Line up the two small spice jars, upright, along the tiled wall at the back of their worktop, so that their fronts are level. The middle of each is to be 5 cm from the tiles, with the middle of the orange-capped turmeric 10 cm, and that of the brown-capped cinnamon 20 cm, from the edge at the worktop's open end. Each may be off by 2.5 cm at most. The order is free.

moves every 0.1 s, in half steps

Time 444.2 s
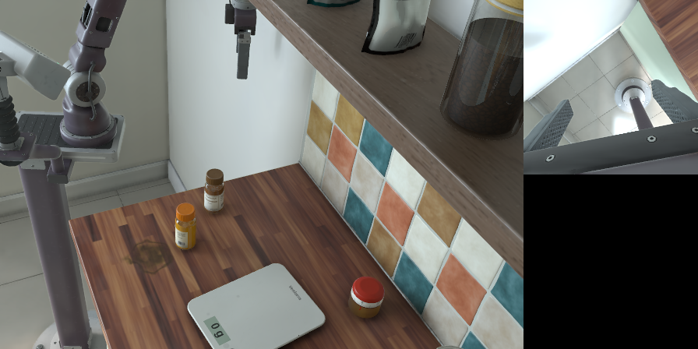C541 R502687568500600500505500400110e444608551

R500500500500500500466
R498502493501498498500
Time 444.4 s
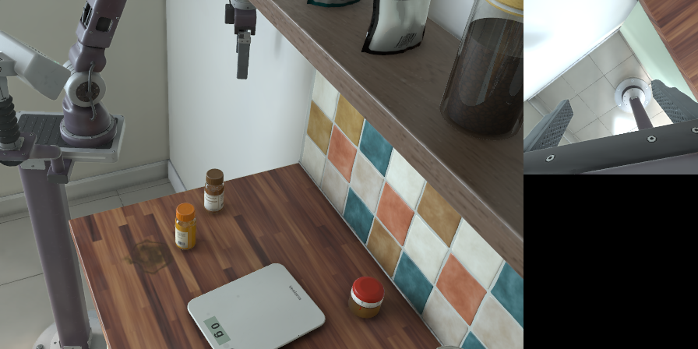C541 R502687568500600500505500400110e444608551

R495506479501494496500
R491512453503490493500
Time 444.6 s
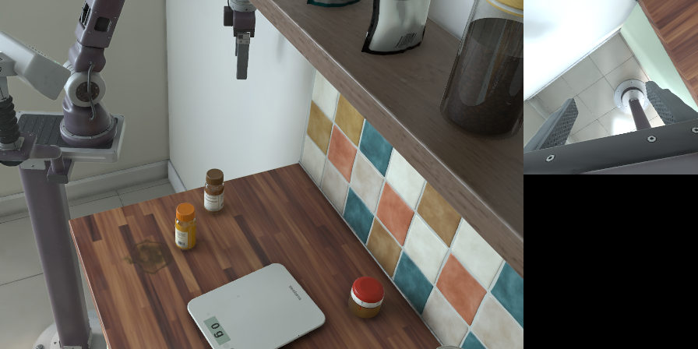C541 R502688566502600501507500400084e443608550

R483518429502488490500
R477522405503486488500
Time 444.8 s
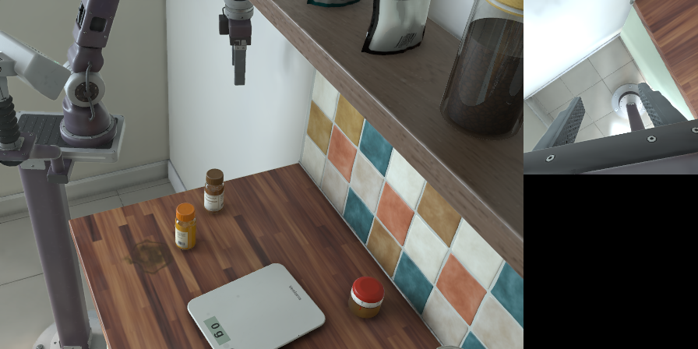C541 R500690559505600502511501401076e439606547

R473524395503486488500
R473526388503486486500
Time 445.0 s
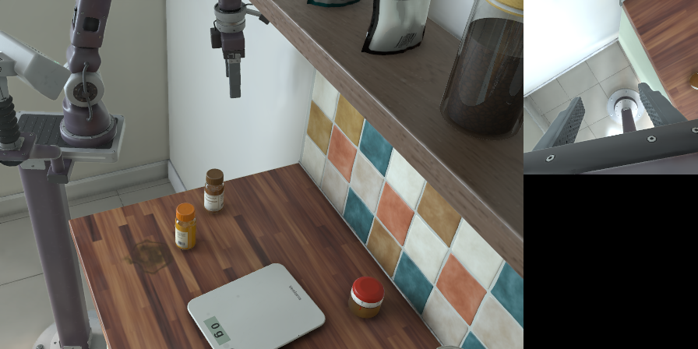C541 R498692548509600504516502401076e434604542

R473526388501486486500
R472526386501484487500
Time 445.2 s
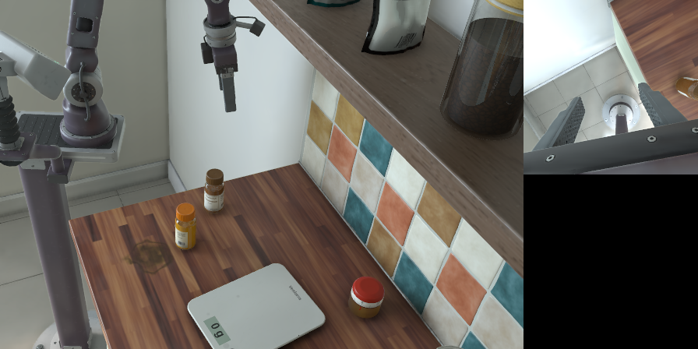C541 R495695538514599505521502402076e430603539

R472524386501484487500
R472526386503484488500
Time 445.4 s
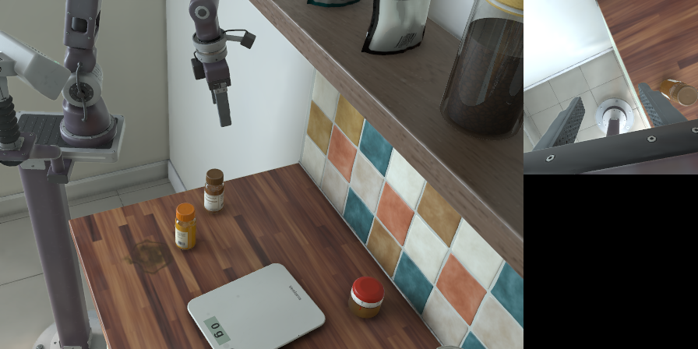C541 R493697527518598507527502404076e428603537

R473528388503486488500
R475530389500486489500
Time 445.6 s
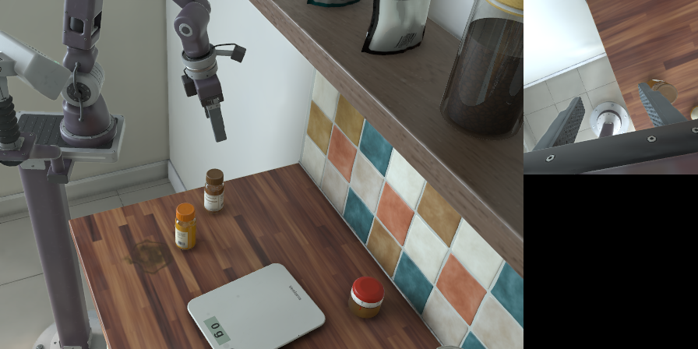C541 R490700517521597510531503405076e428603534

R475534389500486489500
R480534398501486487500
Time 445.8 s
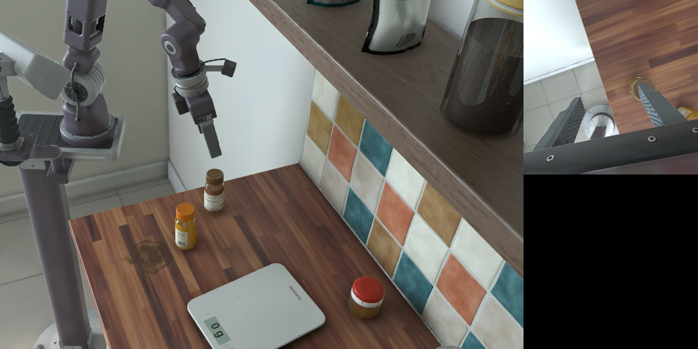C541 R488703506524596511536502407076e431603532

R484534410501484487500
R488528433500486489500
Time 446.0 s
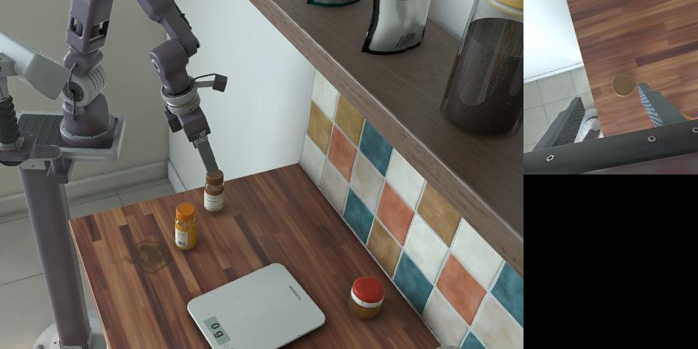C541 R486706498528595514541501409076e435604528

R492520454501488492500
R497512475500492494500
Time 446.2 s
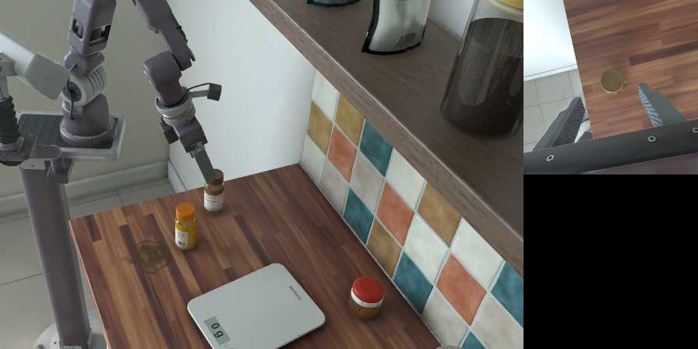C541 R486708494530594515544501410076e438606524

hold
hold
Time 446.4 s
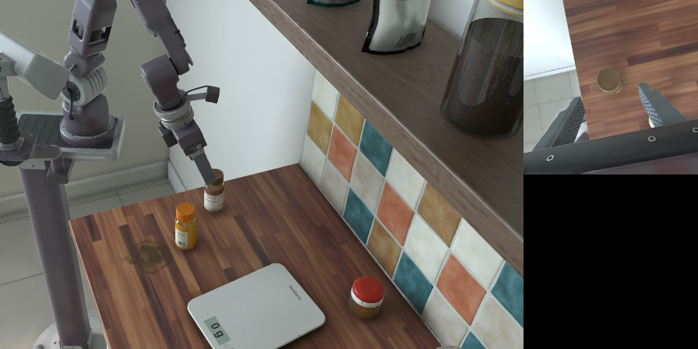C541 R486708494531594515545500411076e439606523

hold
R504510501
R507526503
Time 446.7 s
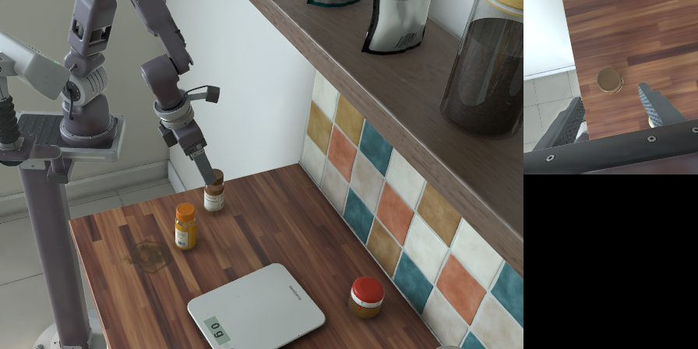C541 R486709494531594515545500411076e439606523

R517550507
R525570508
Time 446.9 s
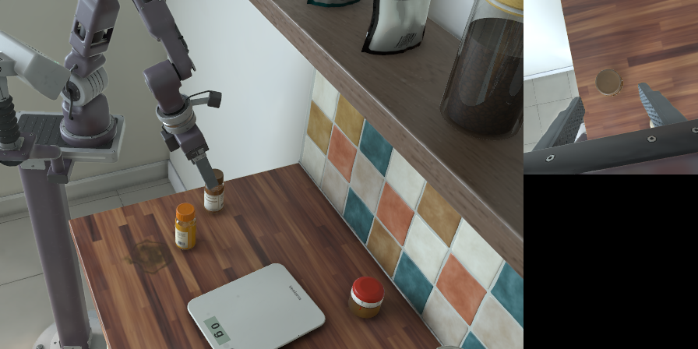C541 R487713494531594515545500411076e442607521

R529580509
R526578510
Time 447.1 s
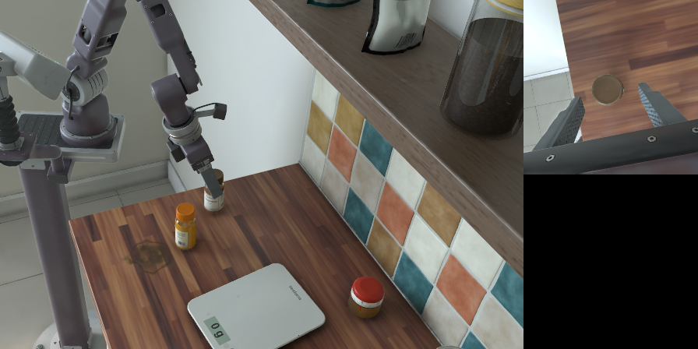C541 R490720495530594515545500411076e448610518

R522568511
R516552509
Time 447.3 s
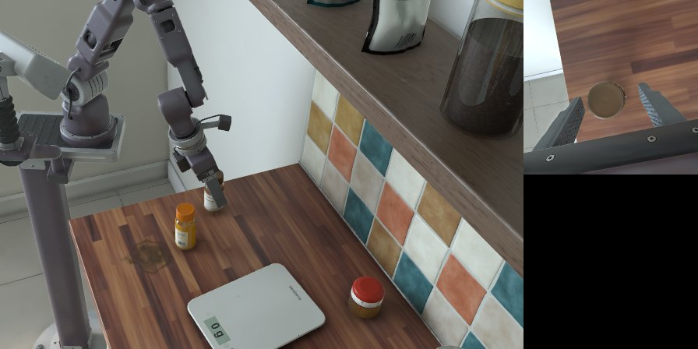C541 R492727496530594515545500411076e453614515

R511536504
R507522503
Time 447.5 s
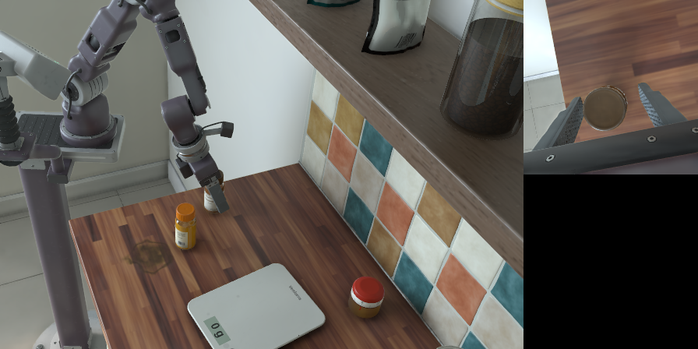C541 R494731497531594515545500411076e456616513

R504510501
hold
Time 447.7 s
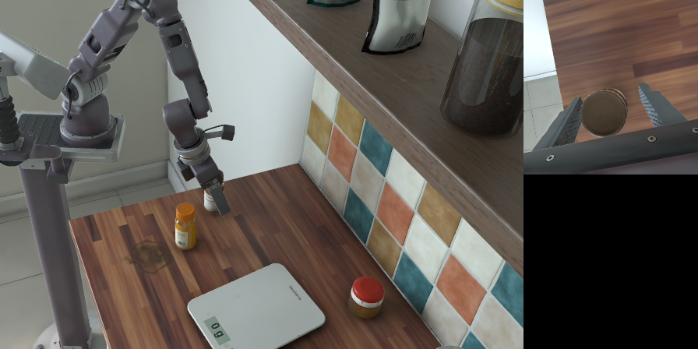C541 R494733497531594515545500411076e456616512

R500500500
hold
hold
R500500500500500500461
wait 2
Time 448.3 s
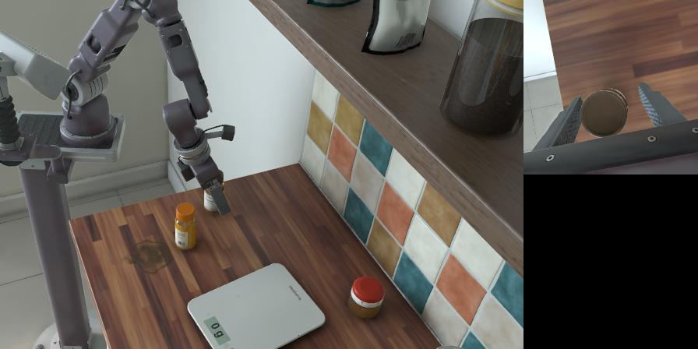C541 R494733497531594515545500411076e456616512

hold
hold
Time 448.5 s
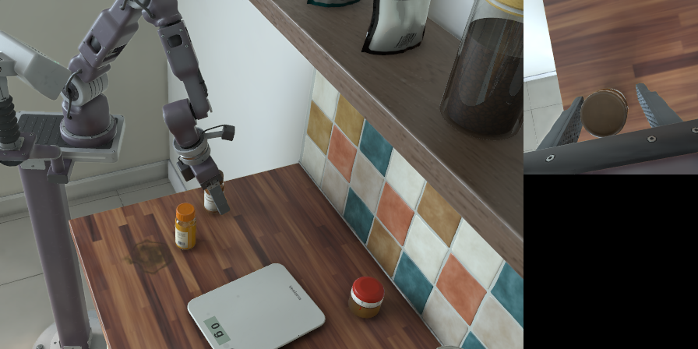C541 R494733497531594515545500411059e456616512

hold
hold
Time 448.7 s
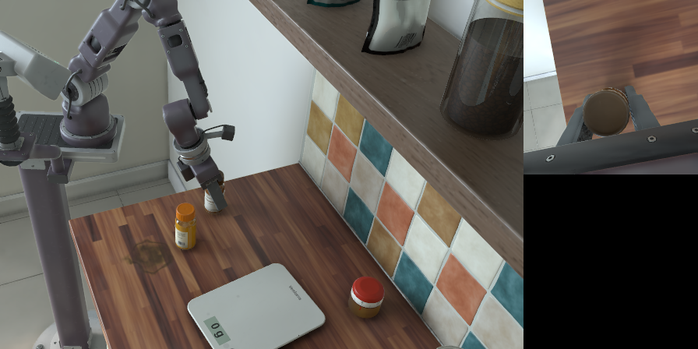C541 R494733497531594515545500411041e456616512

hold
R502494501500500500495
R504482500
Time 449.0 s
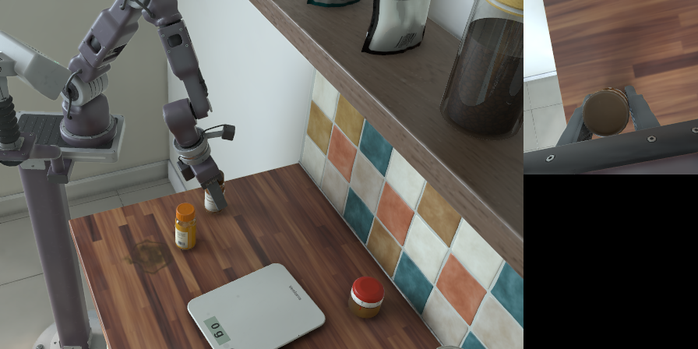C541 R494732497531594515545500411041e456616512

R522464498
R549452496
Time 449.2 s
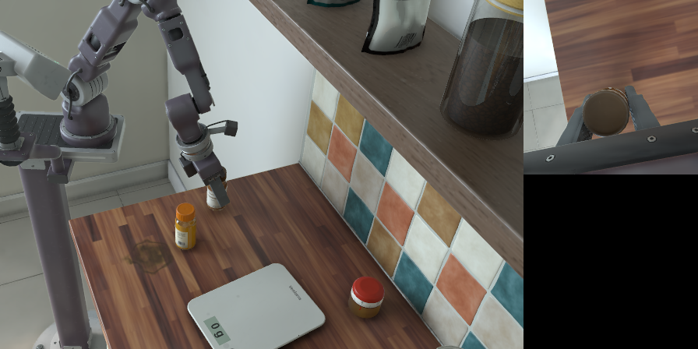C541 R496728497531594515545500411041e456615514

R579450495
R600458492
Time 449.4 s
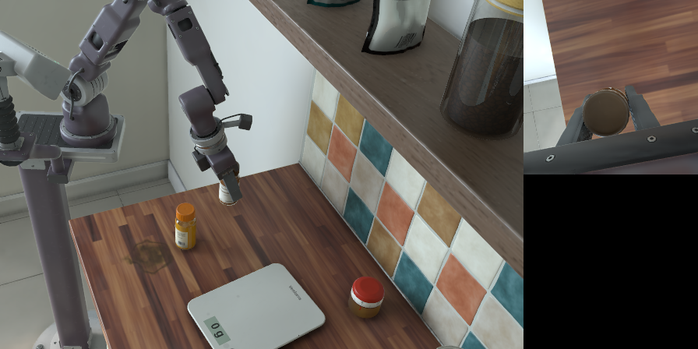C541 R504724496530594515545500411041e457615517

R613470493
R617482493
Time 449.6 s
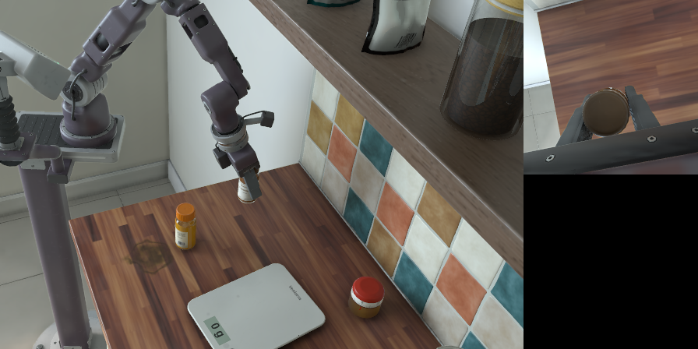C541 R515721496530594515545500411041e461617519

R620490492e566548507
R620496490
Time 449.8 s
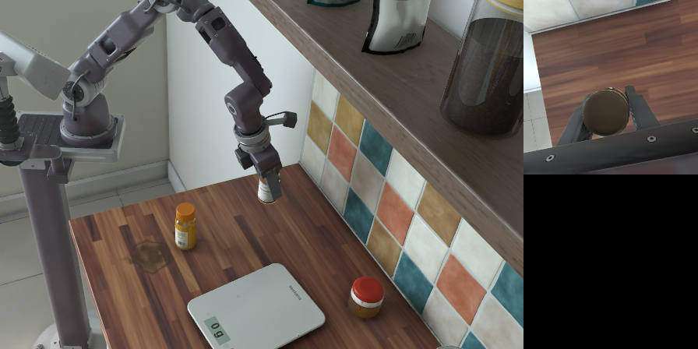C541 R526720495529594515545501411041e467622520

R620502492
R620508492
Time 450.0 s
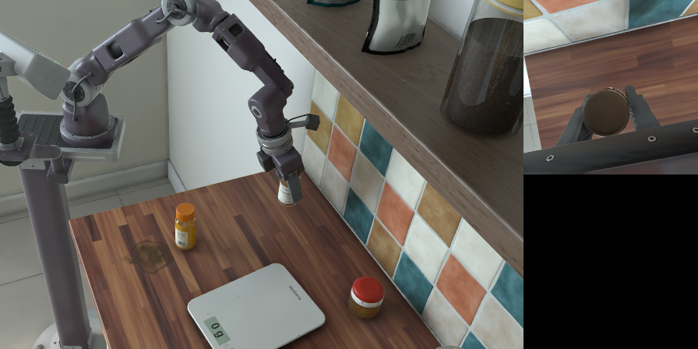C541 R537721494529594515545501411041e474628520

R611514492
R595520493
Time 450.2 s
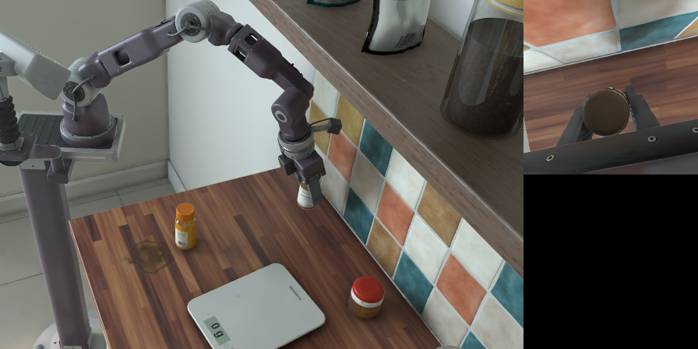C541 R547722493529594515545500411041e480635518

R571524494
R545526496
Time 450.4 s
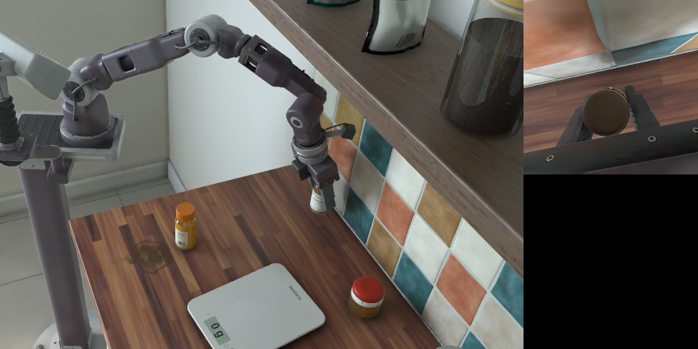C541 R554725493530594515545500411041e485642517

R520520497
hold
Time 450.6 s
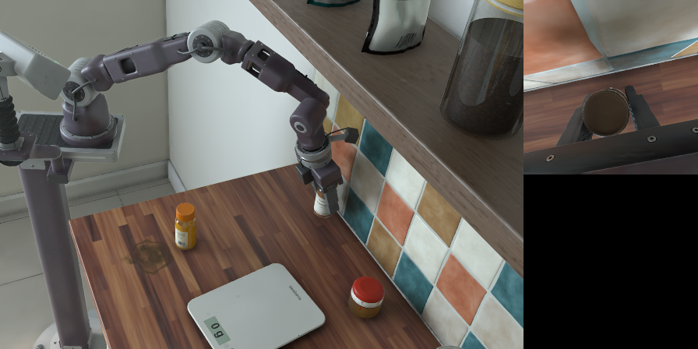C541 R555726493531594515545500411041e486645516

R503502499
hold
hold
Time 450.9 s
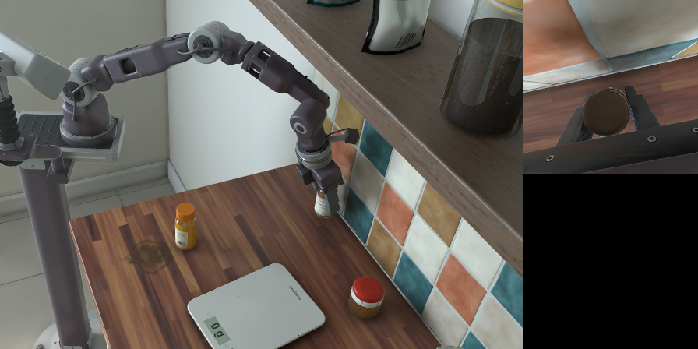C541 R555727493531594515545500410041e486645516

R500518500
R500534500
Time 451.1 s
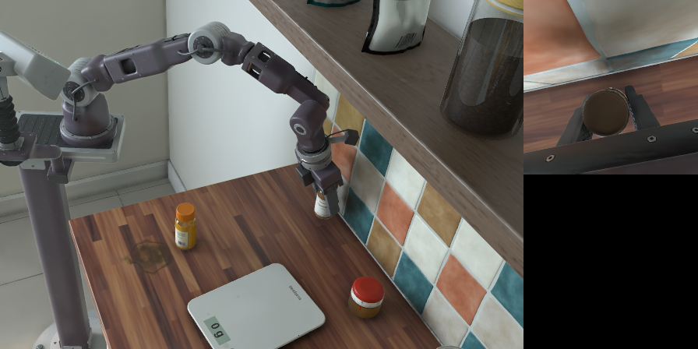C541 R555728493531594515545500410041e487645516

R498538499
R498524499
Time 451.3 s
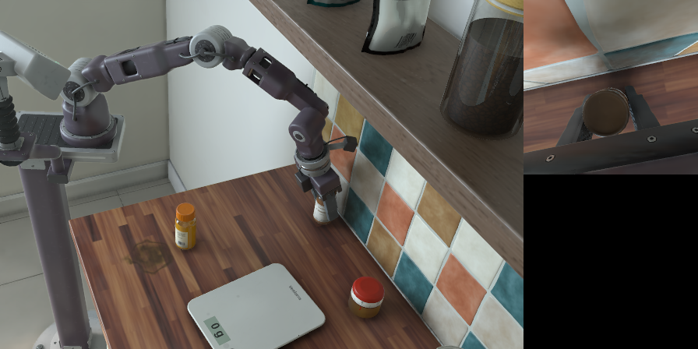C541 R555732493531594515545500411041e487647516

R500512500
hold
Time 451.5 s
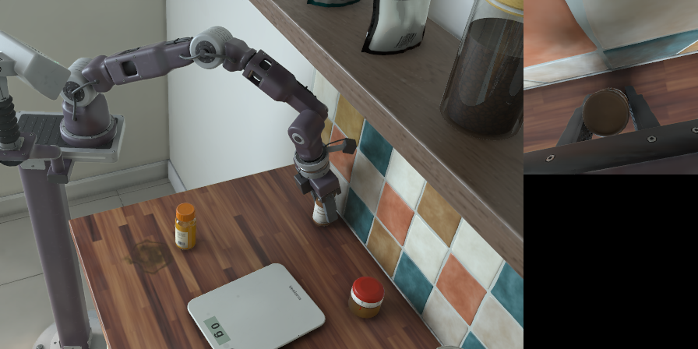C541 R555733493531594515545500411041e488648516

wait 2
R500502500500500500535
hold
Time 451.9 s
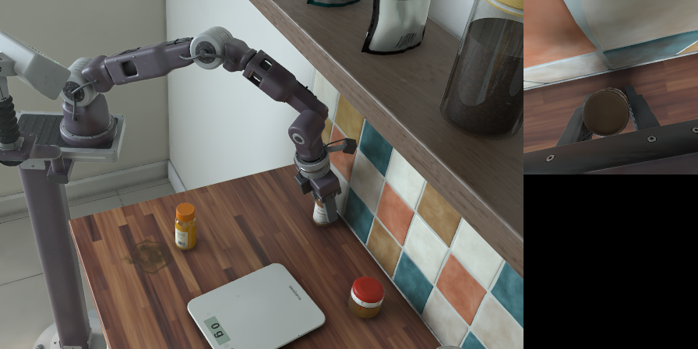C541 R555733493531594515545500411041e488648516

hold
hold
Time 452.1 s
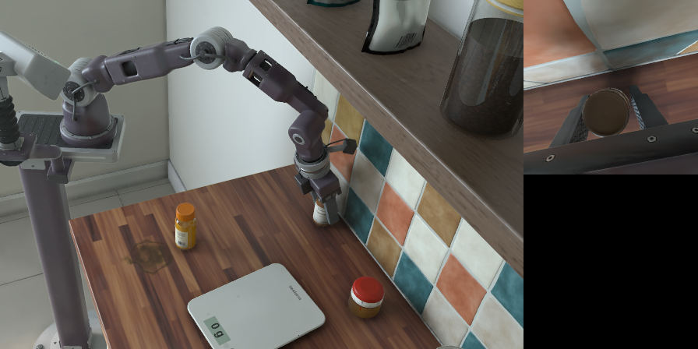C541 R555733493531594515545500411062e488648516

hold
hold
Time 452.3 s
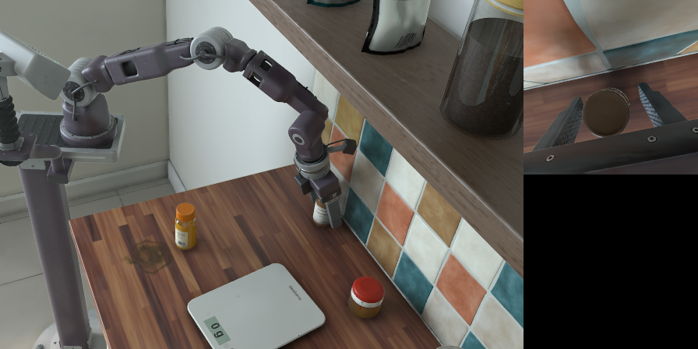C541 R555733493531594515545500411076e488648516

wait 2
R491490496
R478480491
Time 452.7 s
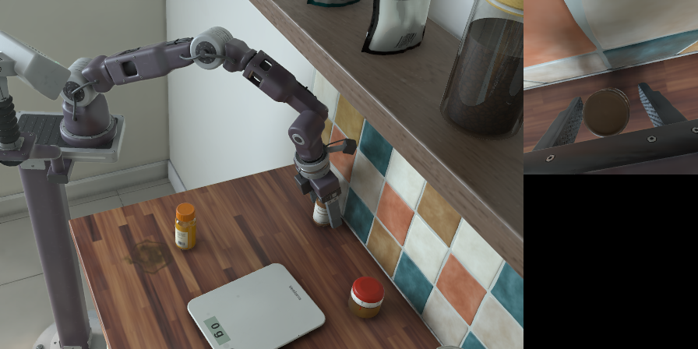C541 R555733493531594515545500411076e487647516

R454466480
R432458471
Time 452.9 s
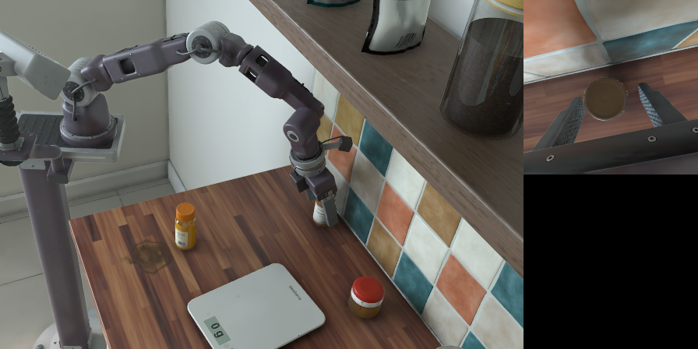C541 R551730491531594515545500411076e485643515

R411454465
R401456463
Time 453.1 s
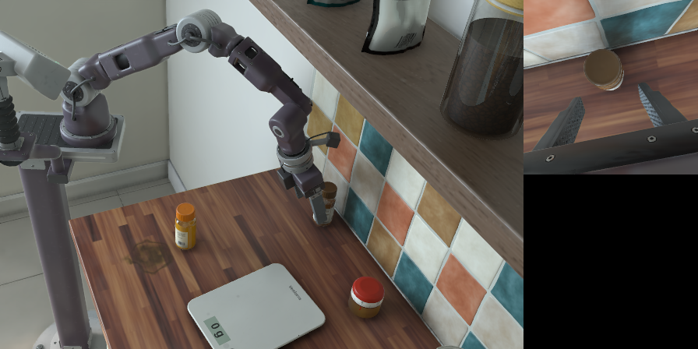C541 R544725488531594515544500410076e480637514

R394462462e442438490
R391466461
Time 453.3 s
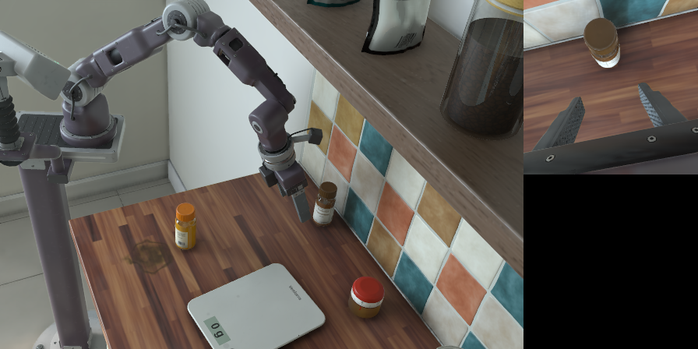C541 R534722484532594515545499410076e474630512

R390468463
R390470463
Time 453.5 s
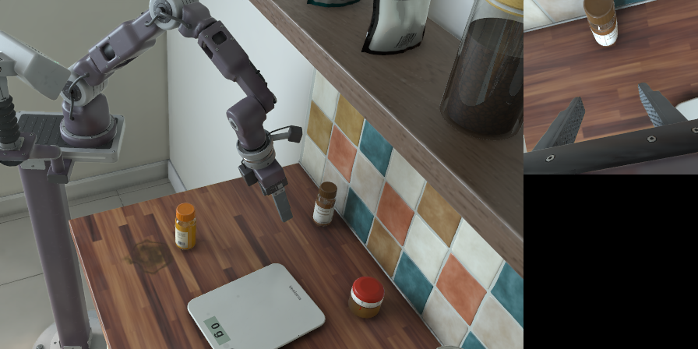C541 R524719480532594515545499410076e468625511

R389472465
R387472464
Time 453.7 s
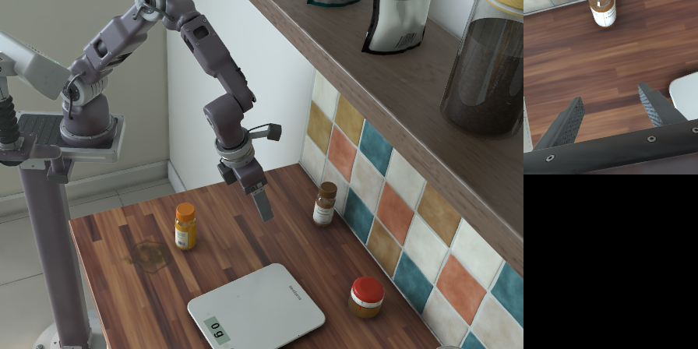C541 R513716477532594515545499410076e462621510

R387474466
R387474466
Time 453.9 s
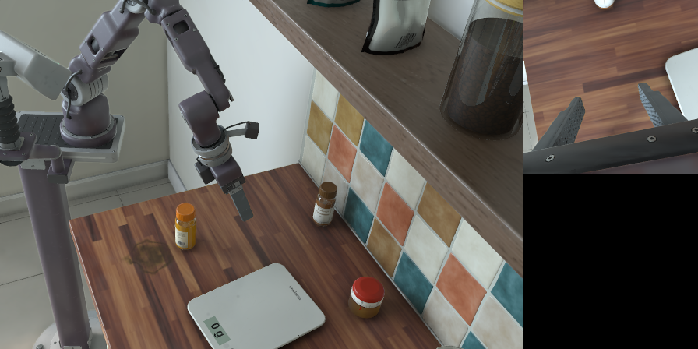C541 R503713474532594515545499411076e456617509

R387476466
R389478465
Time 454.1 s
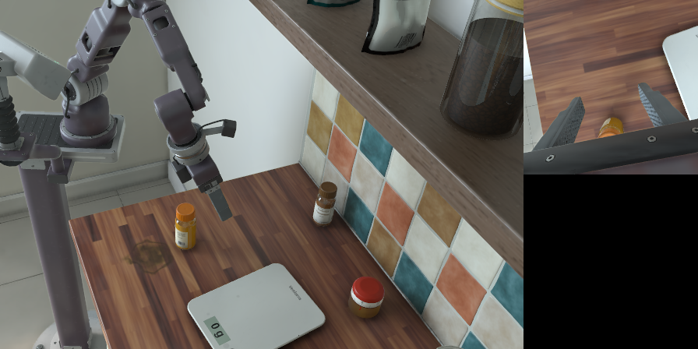C541 R492711471532594515545499411076e450614508

R400484469
R415488475
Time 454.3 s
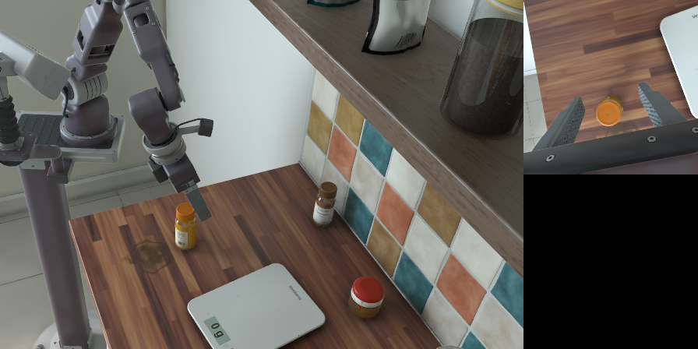C541 R483709468532594515545499410076e445613507

R438496482
R459500488
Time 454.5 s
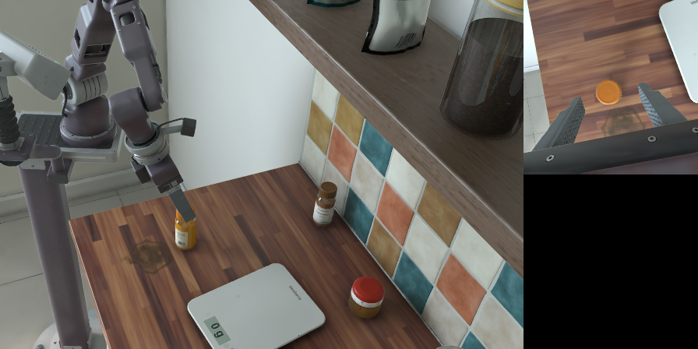C541 R476708466531594515545500411076e442612506

R481504494
hold
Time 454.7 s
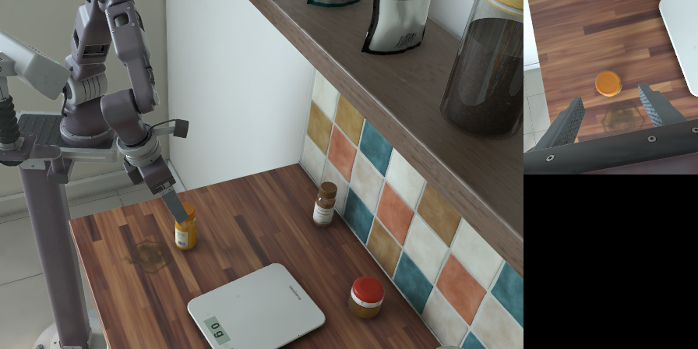C541 R474708465531594515545500411076e441612505

hold
hold
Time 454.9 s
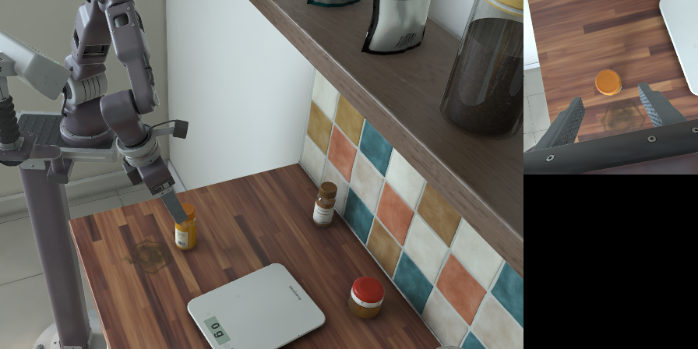C541 R474709465531594515545500411076e442612505

R504510501
R507524503
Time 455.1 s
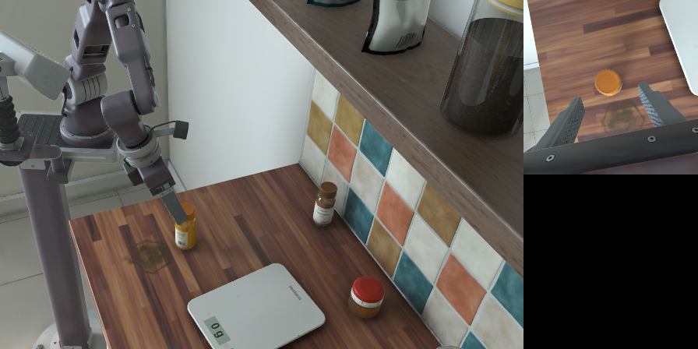C541 R474710465531594515545500411076e442612505

R514550508
R520570510e535524477
